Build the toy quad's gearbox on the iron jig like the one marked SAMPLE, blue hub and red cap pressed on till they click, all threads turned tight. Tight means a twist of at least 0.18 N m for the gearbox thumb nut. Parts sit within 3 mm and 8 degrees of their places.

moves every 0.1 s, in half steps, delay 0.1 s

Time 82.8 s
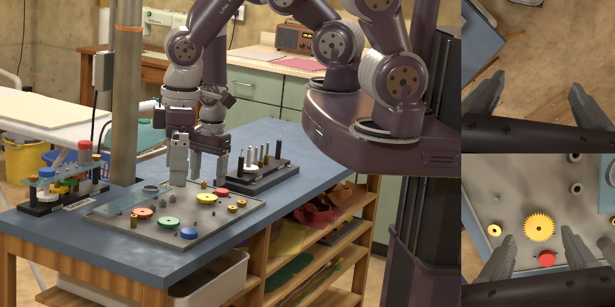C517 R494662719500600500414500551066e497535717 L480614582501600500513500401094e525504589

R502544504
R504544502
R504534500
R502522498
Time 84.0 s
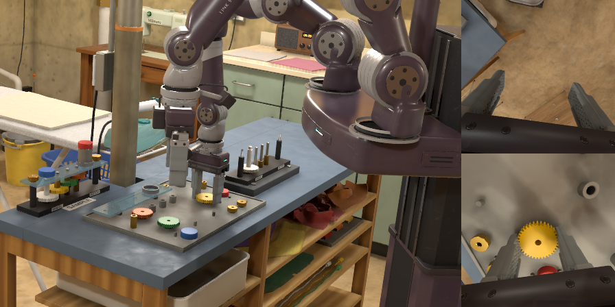C517 R494675720500600500414500552052e494548719 L480614582501600500513500401094e525504589

R502498498500500500490
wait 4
R502474500
R502448500500500502500
R506428504
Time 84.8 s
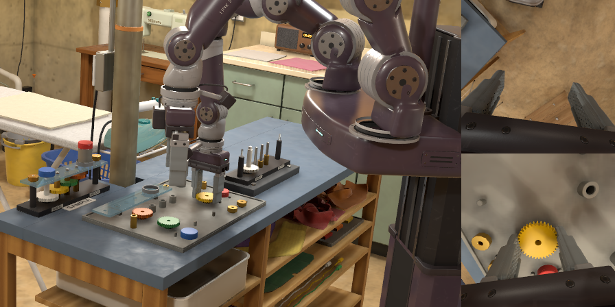C517 R494673720500600500414500552052e494546719 L480614582501600500513500401094e525504589

R513416515
R527420540
R540434565
R547452581
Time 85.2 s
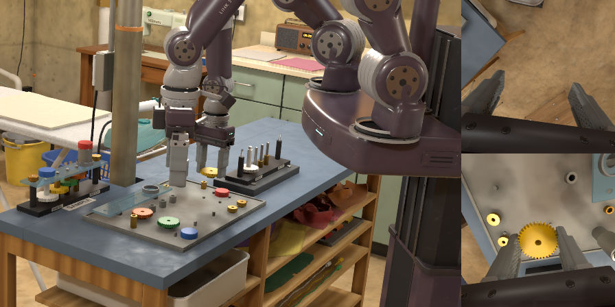C517 R497656724499600500414499551052e502529722 L480614582501600500513500401094e525504589

R548466587
R548470591e571478551 Le498500498
R548470591e575480545
R550470589
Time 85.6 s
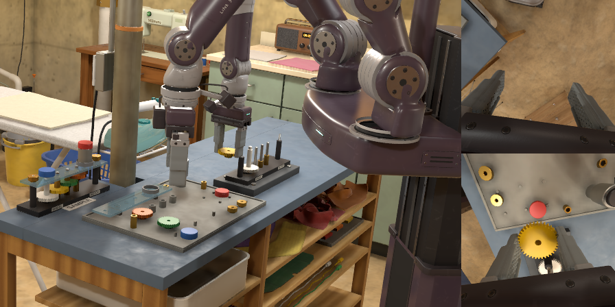C517 R507648743500600500414500551052e516522735 L480614583501600500513500401094e525504588

R554472590
R554474592
R552478590
R549498579
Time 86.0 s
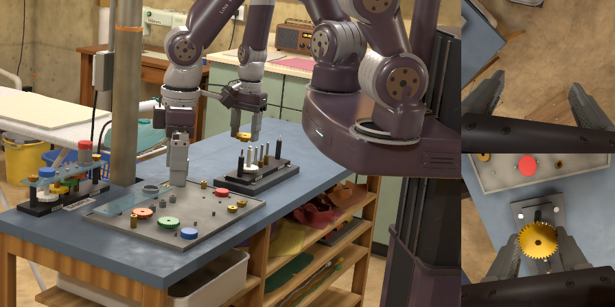C517 R518642763499600500414499552052e530519744 L480614582501600500513500401094e525504588

R540520565
R526534538
R511534515
R504520502
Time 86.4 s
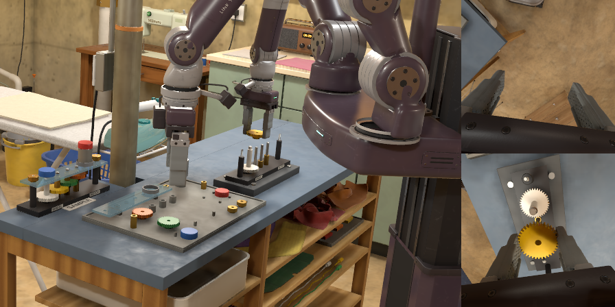C517 R526646777500600499414500552052e537524751 L480614583501600500513500401094e525504588

hold
hold
hold
hold
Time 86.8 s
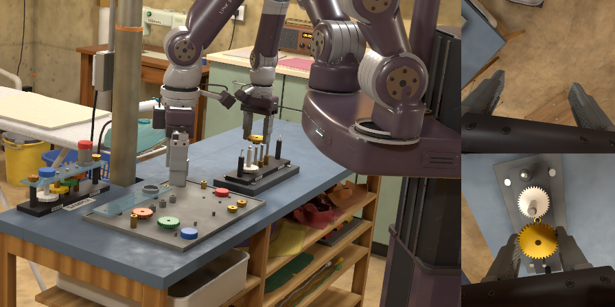C517 R527649777500600500414500552052e537527753 L480614582501600500513500401094e525504588

R502500498
R504502496
R504506496
R502508498
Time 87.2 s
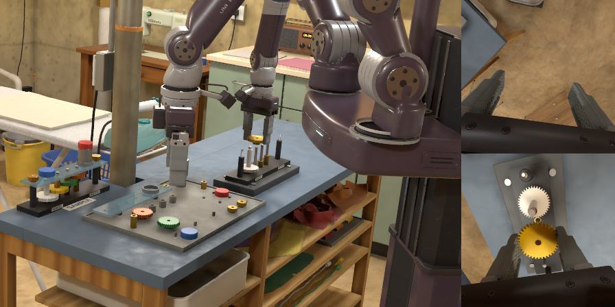C517 R527649777500600500414500552052e537527753 L480614582501600500513500401094e525504588

R502508498
R502508498
R502508500
R502508500
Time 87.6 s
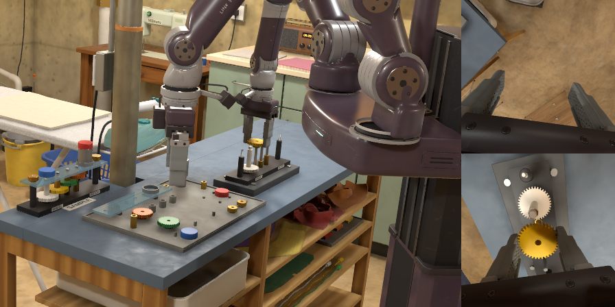C517 R527652777500600500414500552052e536529754 L480614582501600500513500401094e525504588

R502504498
hold
hold
hold
hold
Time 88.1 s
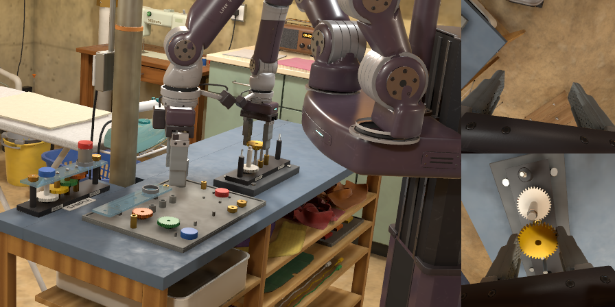C517 R527653777500600500414500552052e536530754 L480614582501600500513500401094e525504588

R502496496
hold
hold
hold
R502508500
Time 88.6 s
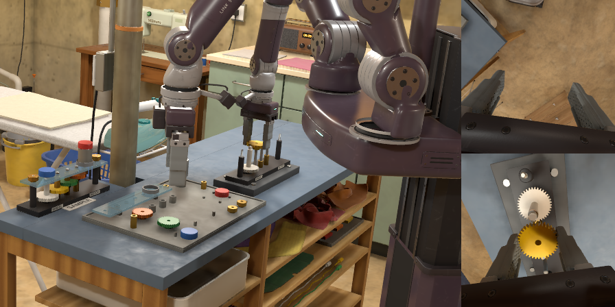C517 R527653777500600500414500552052e536530754 L480614582501600500513500401094e525504588

R504518500
R504524498
R502526498
R502528498
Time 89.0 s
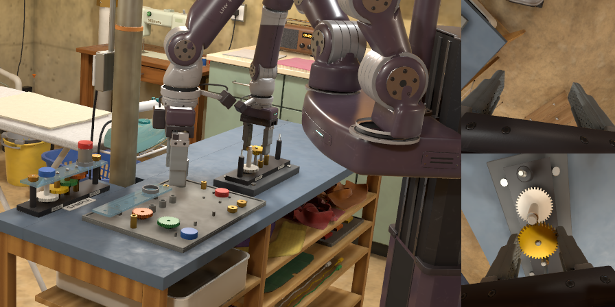C517 R527657777500600500414500552052e536533755 L480614582501600500513500401094e525504588

R502530498
R502526498
R502520498
R502514498
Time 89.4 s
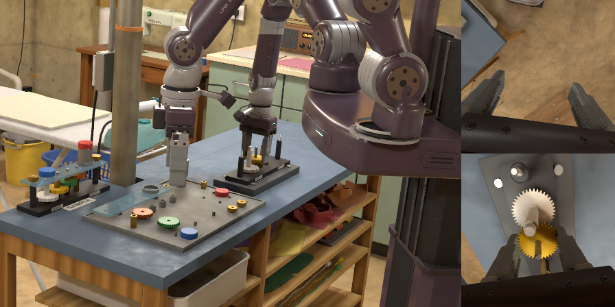C517 R527664777500600500414500552052e535539757 L480614582501600500513500401094e525504588

R502508498
R502502498
hold
hold
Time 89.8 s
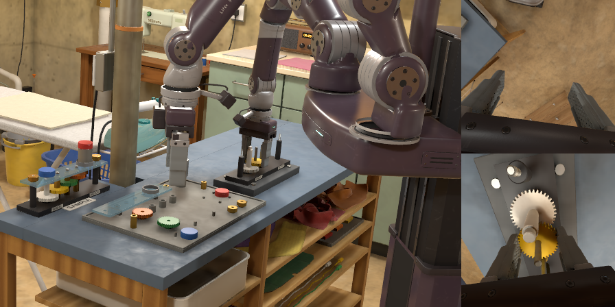C517 R527666777500600500414500552052e535542758 L480614582501600500513500401094e525504588

hold
hold
R502498498500500502514
hold
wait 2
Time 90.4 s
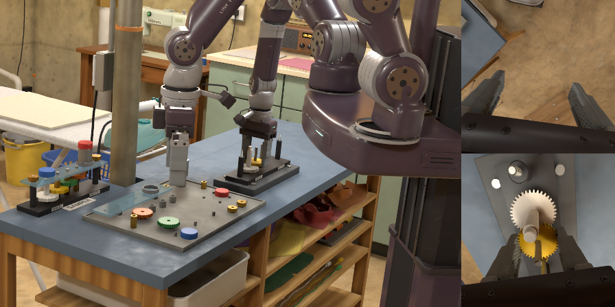C517 R527666777499600500414499551052e535542758 L480614582501600500513500401094e525504588

hold
hold
R500486498
R500464498
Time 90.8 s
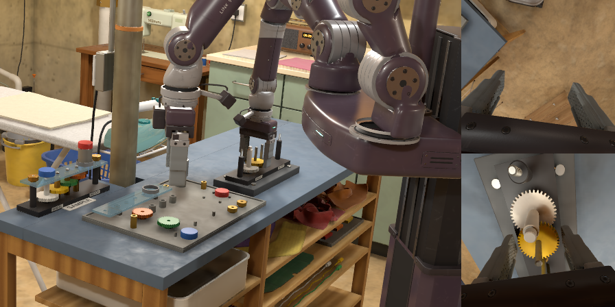C517 R527666777499600500414499552066e535542758 L480614582501600500513500401094e525504588

R502438498
R502416496
R489420479498500500460
R469446450498498500460
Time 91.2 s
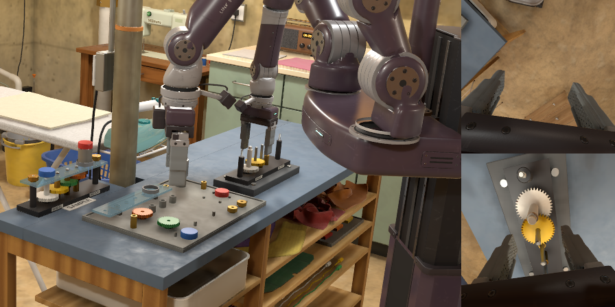C517 R527653777499600501414499552066e536530754 L480614582501600500513500401094e525504588

R451476427498498498460
R443498414
R442510412500500500500
R442512410
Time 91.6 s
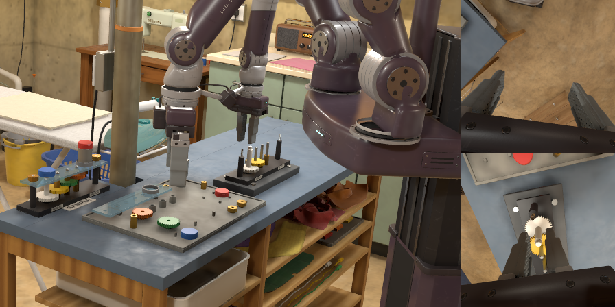C517 R517647763500600500414500551024e528523745 L480614582501600500513500401094e525504588

R444512410
R444512410
R442512410
R440512410
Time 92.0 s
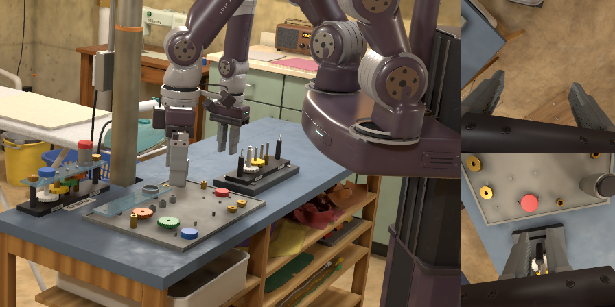C517 R504650744500600500414500551024e514524734 L480614582501600500513500401094e525504589

R440512410
R440512412
R442512412
R439510414
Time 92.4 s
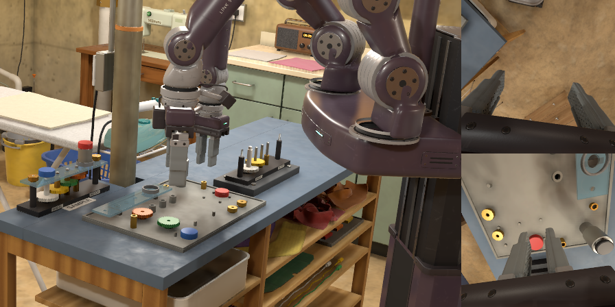C517 R490653724500600500414500551024e501527718 L480614582501600500513500401094e525504589

R440510412
R438512412
R440512410
R442512410
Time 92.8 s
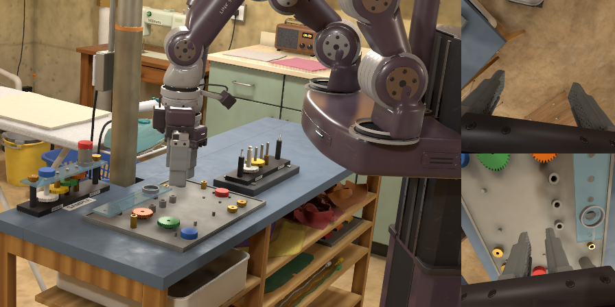C517 R477656705500600500414500551024e493531702 L480614582501600500513500401094e525504589

R442514412
R440514412
R441512414500500502500
R449510421
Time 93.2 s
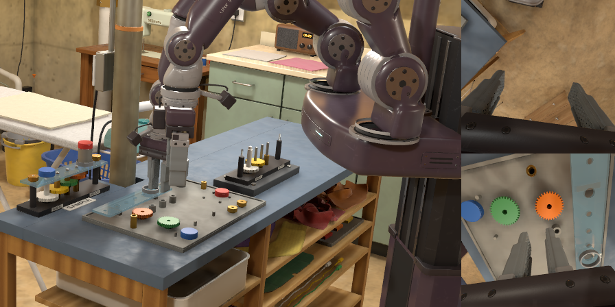C517 R463659686500600500414500551024e489537686 L480614582501600500513500401094e525504589

R458510435
R469506452
R482504471
R493500488
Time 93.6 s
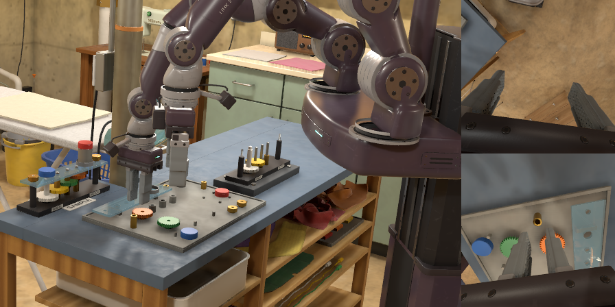C517 R453661671500600501414500551024e488543676 L480614582501600500513500401094e525504589

hold
hold
hold
hold
hold
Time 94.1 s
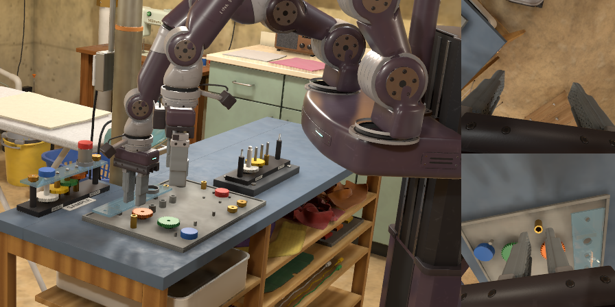C517 R452662669499600500414499551024e488544675 L480614582501600500513500401094e525504588

R502500502
hold
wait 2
R500518500
R500538500
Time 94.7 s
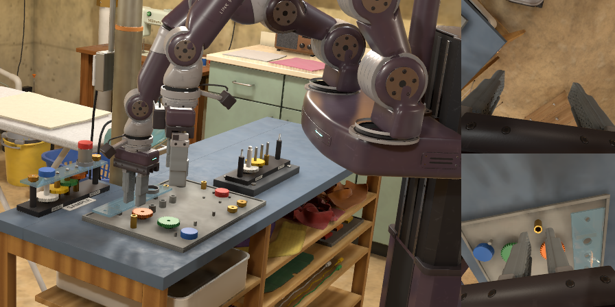C517 R452662670499600500414499551024e488544676 L480614582501600500513500401094e525504589

R502546500
R502544500500500500500
R502536500
R502522500
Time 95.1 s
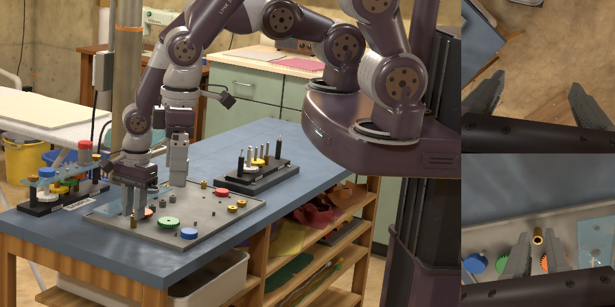C517 R452672670500600500414500551024e486553675 L480614582501600500513500401094e525504589

R502510500
hold
hold
R502498502500500500476
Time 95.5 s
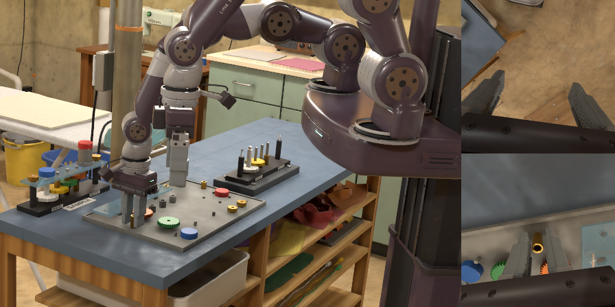C517 R452675670500600500414500551024e486556675 L480614582501600500513500401094e525504589

hold
R502498500
hold
hold
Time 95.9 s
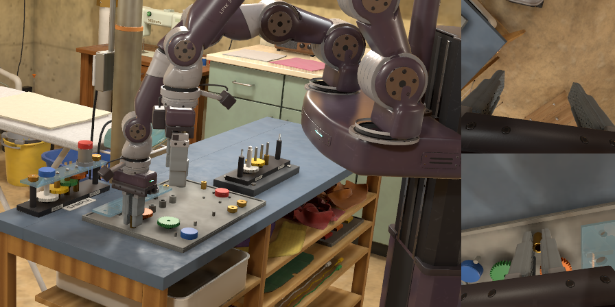C517 R452675670500600500414500551014e486556675 L480614582501600500513500401094e525504589

hold
R502474500
R506452504
R519442523500500498500
R533440544
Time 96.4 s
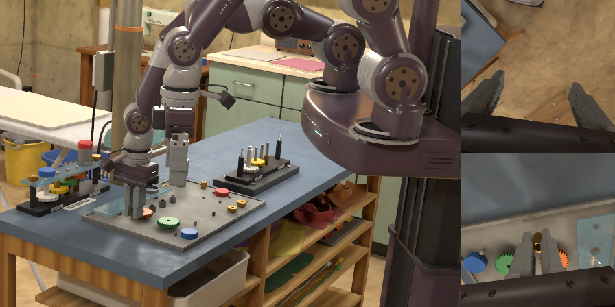C517 R453668671499600500414499551014e486551676 L480614582501600500513500401094e525504589

R546454565
R555472580
R561478584
R561480584
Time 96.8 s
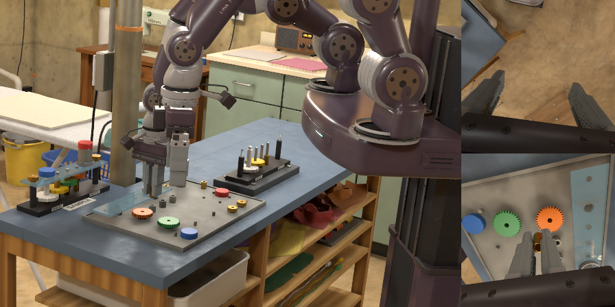C517 R463660686500600500414500551014e489539685 L480614582501600500513500401094e525504588

R563480584
R563480586
R561480586
R561480584
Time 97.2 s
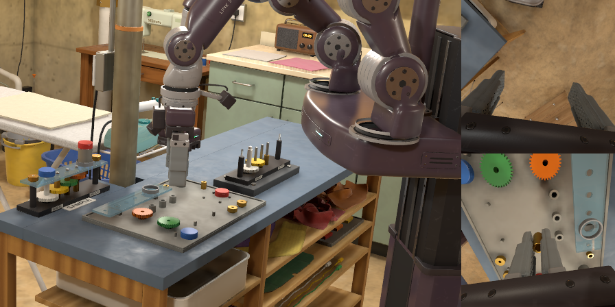C517 R476656705500600500414500551014e493531699 L480614582501600500513500401094e525504588

R561480584
R561480584
R561478584
R559478584500500500500
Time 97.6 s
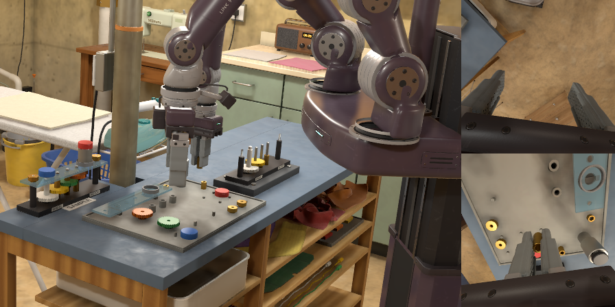C517 R489651723500600500414500551014e501526715 L480614582501600500513500401094e525504588

R559478584
R559478586
R561480584
R561480584
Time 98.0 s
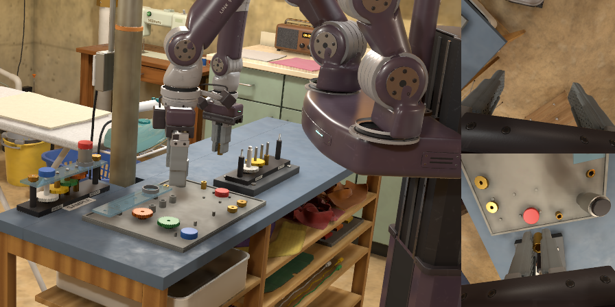C517 R502647742500600500414500551014e512522730 L480614582501600500513500401094e525504588

R561480586
R561478584
R561478584
R561482584
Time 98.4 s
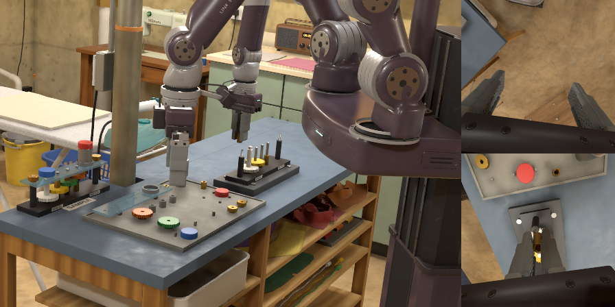C517 R515643761500600500414500551014e526519741 L480614582501600500513500401094e525504588

R555494576
R548508563
R529522540
R513528517
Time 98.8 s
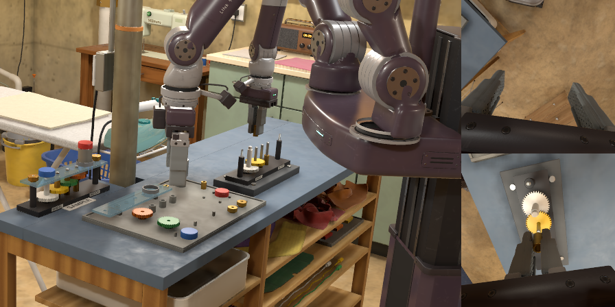C517 R526643776500600500414500551014e536521749 L480614582501600500513500401094e525504588

R504518504
R502504498500500500500
R502498498
hold
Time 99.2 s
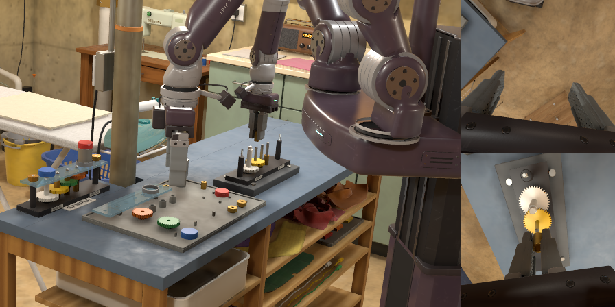C517 R526647777501600500414500551014e537525752 L480614582501600500513500401094e525504588

hold
R502500496
R504502494
R504504496
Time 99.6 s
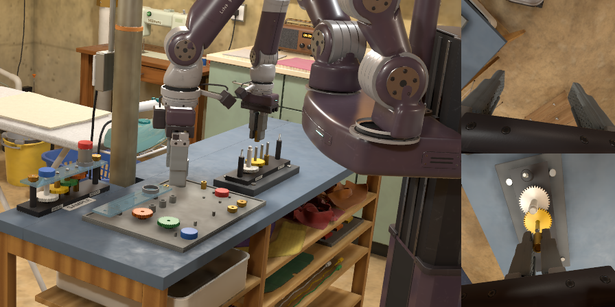C517 R527647777501600500414500551014e537525752 L480614582501600500513500401094e525504588

R502506498
R502508498
R502508498
R502508498
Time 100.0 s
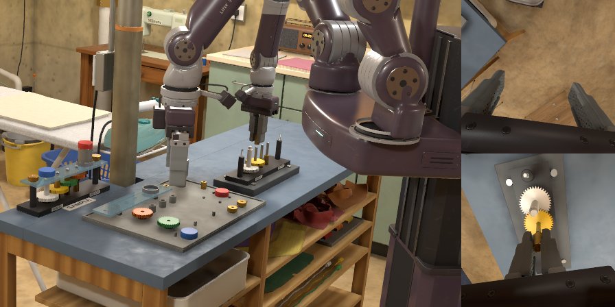C517 R527649777501600500414501551014e536527753 L480614582501600500513500401094e525504588

R502508498
R502506498
R502506498
R502508498
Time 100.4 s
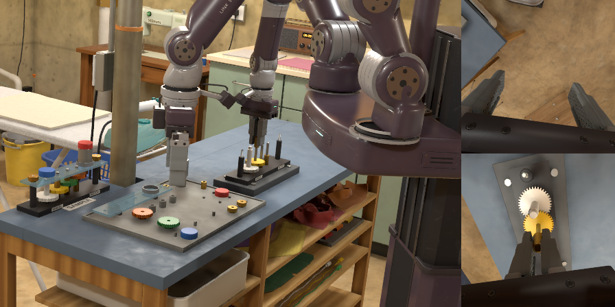C517 R527651777501600500414500551014e536529754 L480614582501600500513500401094e525504588

R502508498
hold
hold
hold
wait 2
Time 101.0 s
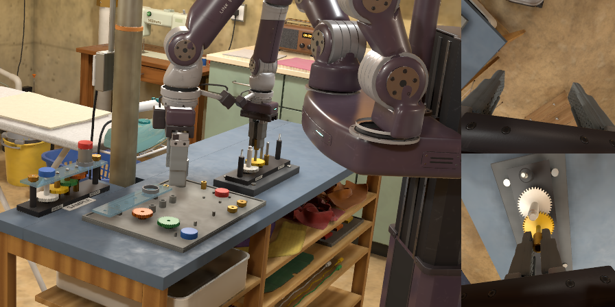C517 R527653777501600500414500551014e536530754 L480614582501600500513500401094e525504588

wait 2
R502506496
R502514496
R502520498
R502524498
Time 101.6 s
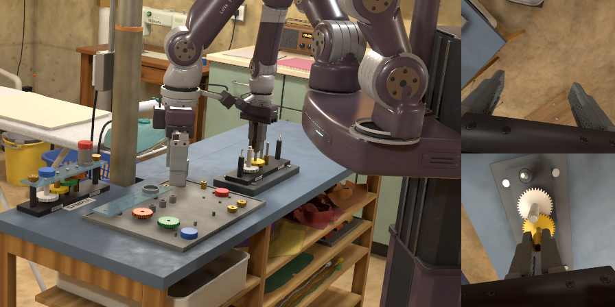C517 R527655777501600500414501551014e536532755 L480614582501600500513500401094e525504588

R502522500
R504520498
R504514498
R502508498
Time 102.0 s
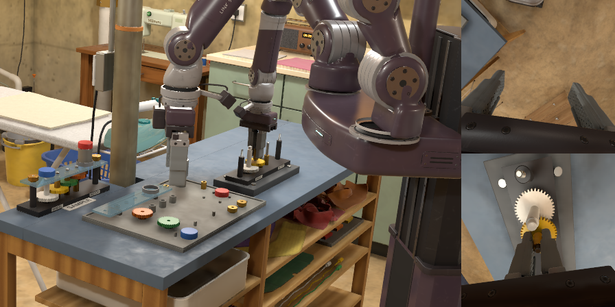C517 R527661777501600500414501551014e535536756 L480614582501600500513500401094e525504588

hold
hold
hold
R502498500500500500510
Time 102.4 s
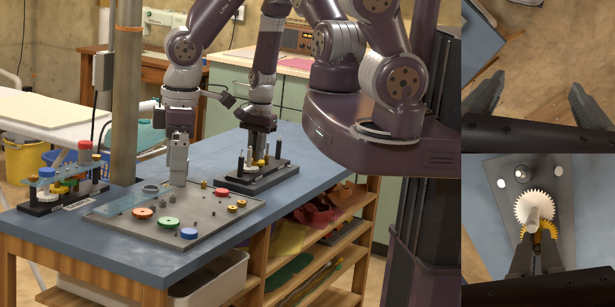C517 R527661777501600500414500551014e535538757 L480614582501600500513500401094e525504588

hold
hold
hold
R502494498
R500476498500500502500
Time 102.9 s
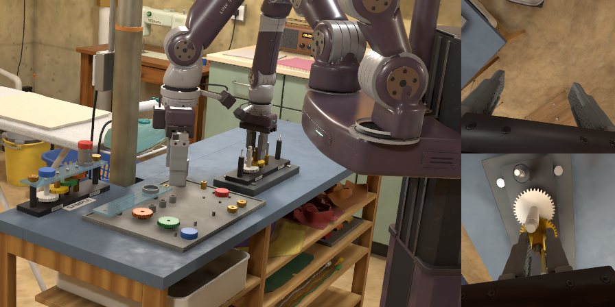C517 R527661777501600500414501551024e535538757 L480614582501600500513500401094e525504588

R500454496
R499434490500498500500
R491428477500494500539
R475454448500490500500
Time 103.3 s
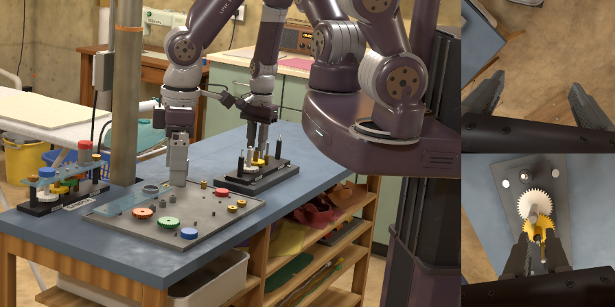C517 R526652776500600500414500551024e536529754 L480614582501600500513500401094e525504588

R461486421500488500500e458476469 Le502500500
R456504411498488500500
R456514407498488500500
R454514407500486500500
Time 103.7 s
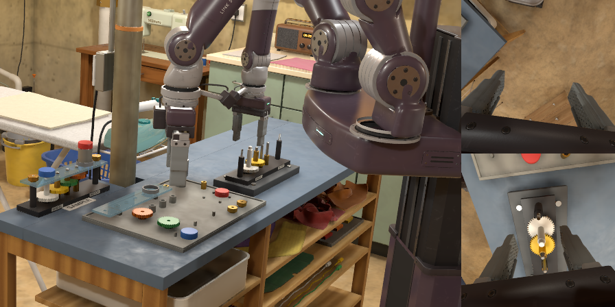C517 R519647762500600501410500544063e528522746 L480614582501600500513500401094e525504588

R456514407500486500500
R456514407500488500500
R456514407500488500500
R456514409500486500500
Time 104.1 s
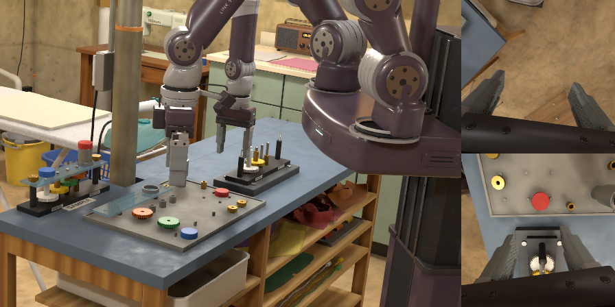C517 R508651742500600500406499535063e514524735 L480614582501600500513500401094e525504589

R456514411500486500500
R454512411498488500500
R454514409498488500500
R454514411500486502500
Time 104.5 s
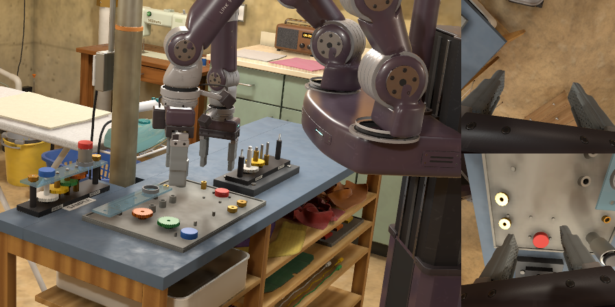C517 R498654721501600501403500525063e502527719 L480614582501600500513500401094e525504589

R456514411500486502500
R454512411498488502500
R452512411498488502500
R452512411500486500500
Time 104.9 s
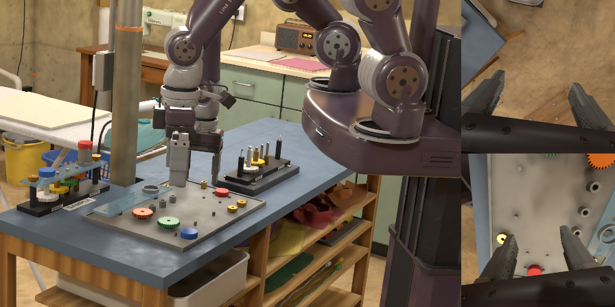C517 R487658701500600501401500516063e494531700 L480614582501600500513500401094e525504589

R452512411500486500500
R453512417500488502500
R461512427500490502500
R472508444500492502500
